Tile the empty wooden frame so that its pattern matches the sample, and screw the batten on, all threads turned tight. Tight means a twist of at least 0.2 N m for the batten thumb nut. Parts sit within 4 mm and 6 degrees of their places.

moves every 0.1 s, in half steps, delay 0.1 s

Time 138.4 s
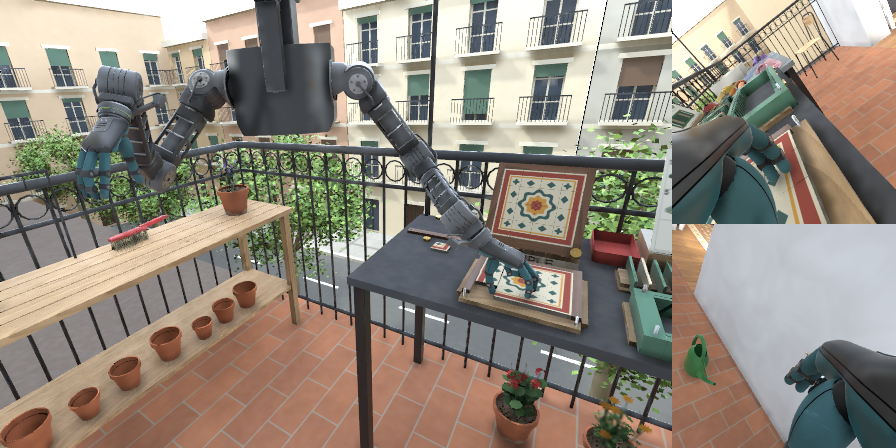C522 R387542423500600500492500400096t515488623i521606624m504606625r487607622e359553508 L607627435518598488418521553065t515495624i524414625m506415625r490460566e570561542

L496498503
L491490509500500500500t500494500
L489472517502500501500t499495500
L491462529503500504500t499498500
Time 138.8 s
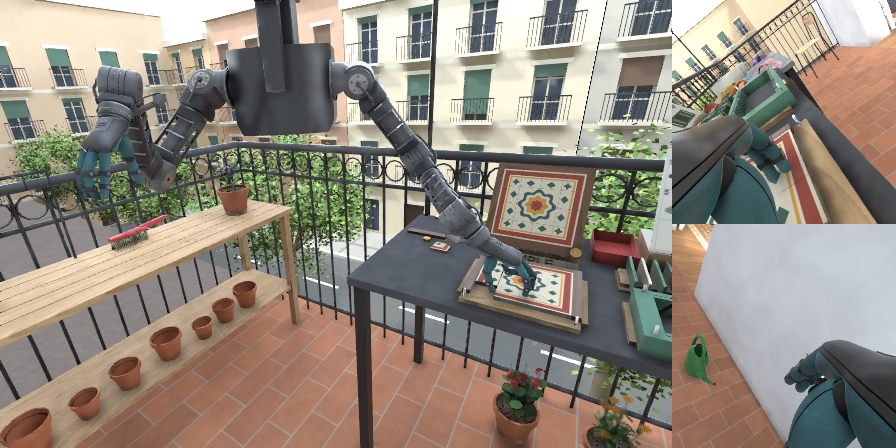C522 R387542423500600500492500400096t515488623i521606624m504606625r487607622e359553508 L605623438517598489418520554060t515489624i524414625m506415625r490460566e570560545

L487468561505500507500t500502500
L482484593509502514500
L474496616510502515500e515462599
L473500622511502517500
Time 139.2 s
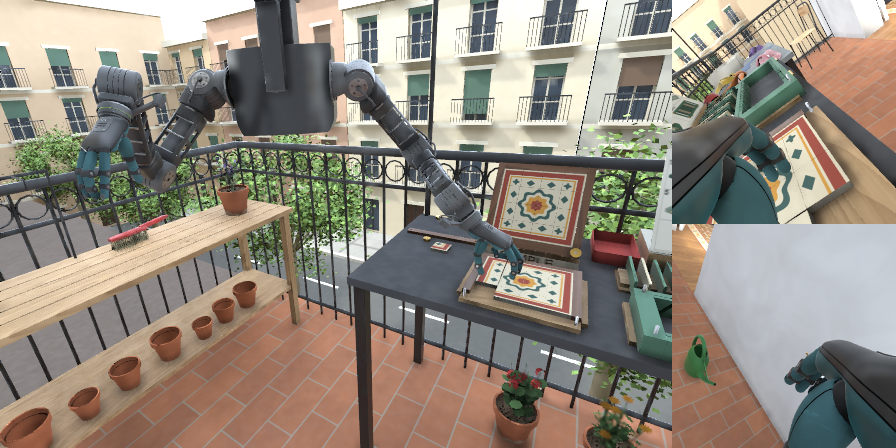C522 R387542423500600500492500400096t515488623i521606624m504606625r487607622e359553508 L601620454510599493417512555061t515491624i524414625m506415625r490460566e573555561

L473500626511502517500
L473500626510502515500e489450605
L471500630507500508500e477448606
L470500627503500504500e456452608
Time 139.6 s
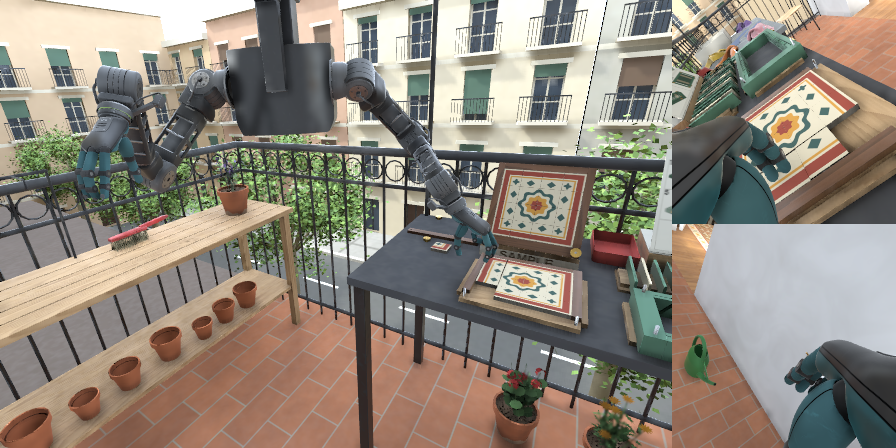C522 R387542423500600500492500400096t515488623i521606624m504606625r487607622e359553508 L595620480501600500417501556062t515491624i524414625m506415625r490460566e571545582

L469502629e410472613
L471502625502502501500e375484605
L473508613e386478586
L477512594500502500500e423464563
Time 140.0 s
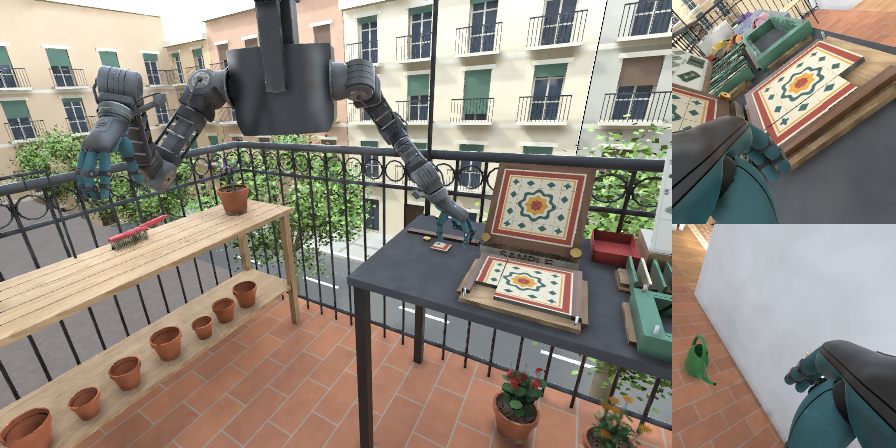C522 R387542423500600500492500400096t515488623i521606624m504606625r487607622e359553508 L589620506500600500418500557062t515491624i524414625m506415625r490460566e550539603

L485522567
L490528544
L494522520
L499508506
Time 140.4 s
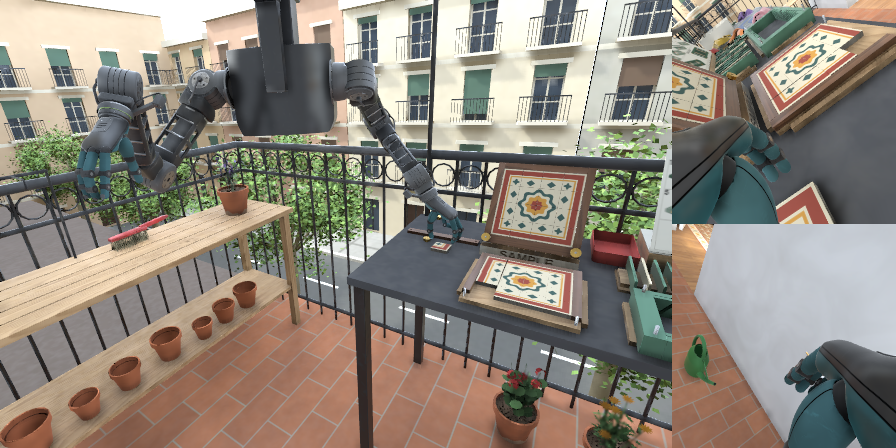C522 R387542423500600500492500400096t515488623i521606624m504606625r487607622e359553508 L587625516500600500418500557062t515491624i524414625m506415625r490460566e543535609

hold
hold
L503528499500498500500
L504552500500496500500t500498500
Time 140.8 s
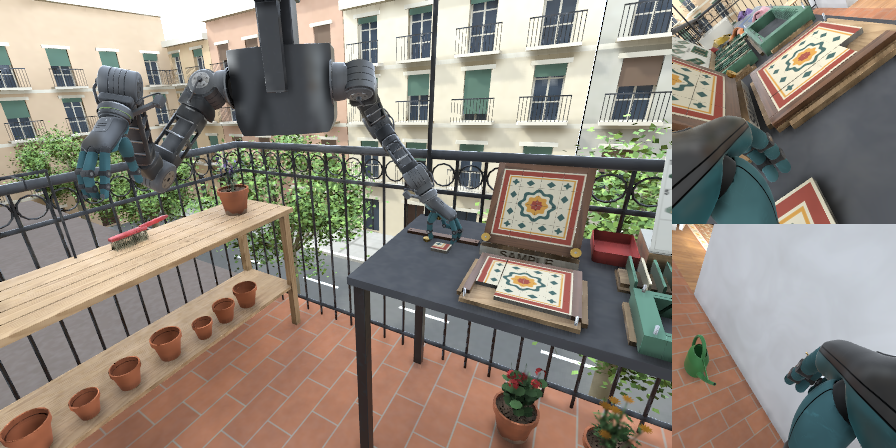C522 R387542423500600500492500400096t515488623i521606624m504606625r487607622e359553508 L587626517500600500418500557062t515491624i524414625m506415625r490460566e543537608

L502548501t500494500i500503500m500503500r500500499
L500526500t500495500i500505500m500505500r500500501
Lt500500501i500505500m500505500r500500501
L499508502t500501500i500505500m500505500
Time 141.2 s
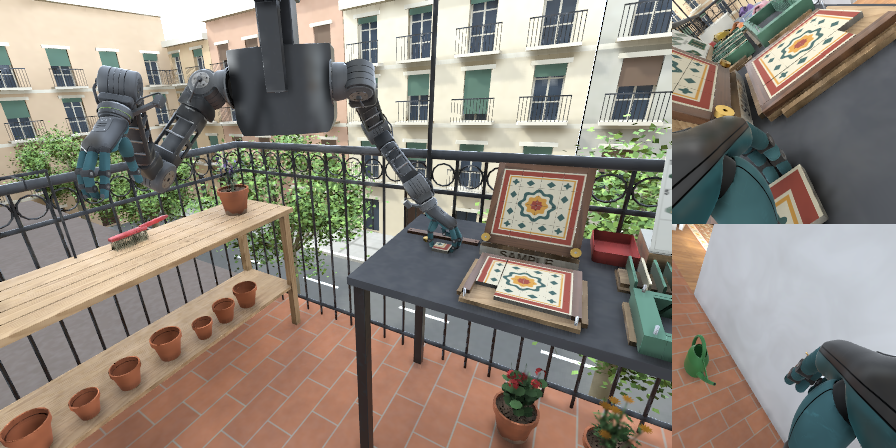C522 R387542423500600500492500400096t515488623i521606624m504606625r487607622e359553508 L588632516500600500417500556056t515489624i524418625m506418625r490460566e541541606

Li500505500m500505500
Lt501492500r500500499
Lt501478497i499509499m500508498r500500497
Lt503465493i499515498m499514496
Lr500500497
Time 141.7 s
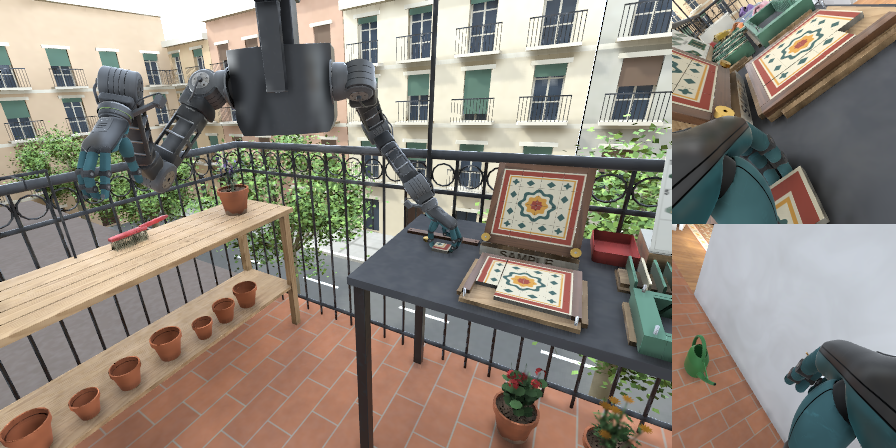C522 R387542423500600500492500400096t515488623i521606624m504606625r487607622e359553508 L588632516500600500417500556050t515487624i524422625m506422625r490459564e541541606

L498506504i499517497m499516496r500500497
L498498504t502473495i499514498m500514497r500500497
L497488501t501476495i499512498m500512497r500500497
L495468497t501479497i499511499m500510498r500500497
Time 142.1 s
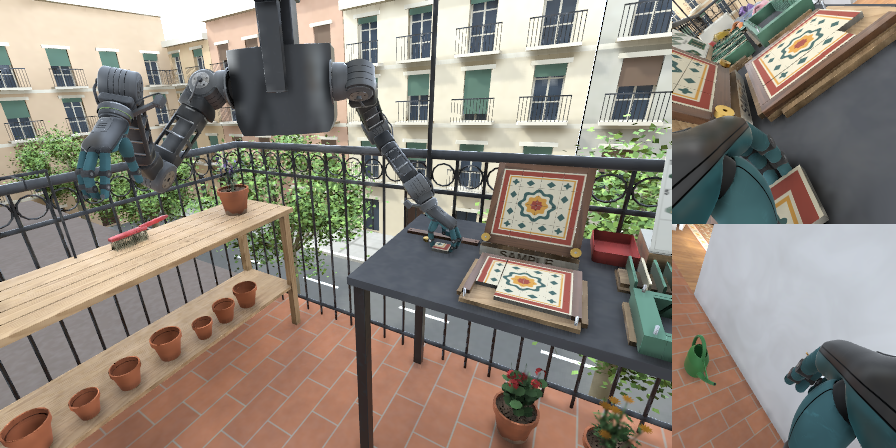C522 R387542423500600500492500400096t515488623i521606624m504606625r487607622e359553508 L587632517500600500417500556049t515487624i524422625m506422625r490459560e541540607

L491452488t501482498i499509499m500508498e510478510
L474450472t501484498i499508499m500507498r500499498
L456458451t501485498r500499498
L436472425t501486498i499507499
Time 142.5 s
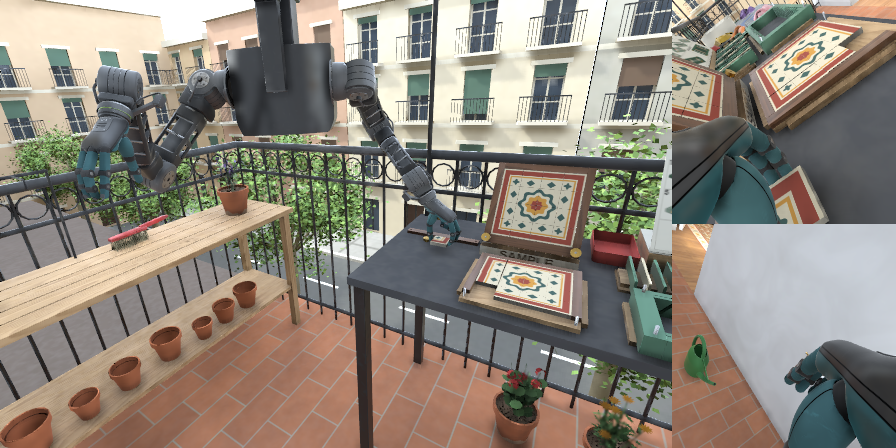C522 R387542423500600500492500400096t515488623i521606624m504606625r487607622e359553508 L582622511500600500417500556050t515487624i524422626m506422625r490459557e541539607

L429484407t501485498r500499499e510560451
L434492394t501484498i499508499m500508499e532566433
L449496388t501482498i500509499r500499499e531572417
L466498386500506500500m500509498e526570410
